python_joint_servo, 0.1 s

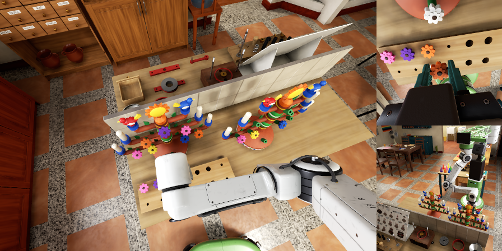R joints 41 39 -124 125 31 -99 83, 569 221 118, 2 1 -100, 22 -98 0, 34. Torso joints 599. Base. Head -6 65. Camera 502 189 717, 42 -4 -91, -10 -99 0
arm.servo_j([0.714, 0.675, -2.162, 2.189, 0.533, -1.734, 1.444])
arm.gripper.move(0.034)
torso.move(0.599)
base.move(0.000, 0.000, 0.000)
head.move(-0.101, 1.138)

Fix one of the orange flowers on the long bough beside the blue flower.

arm.servo_j([0.866, 0.791, -2.237, 2.258, 0.578, -1.668, 1.375])
arm.gripper.move(0.028)
head.move(-0.099, 1.138)
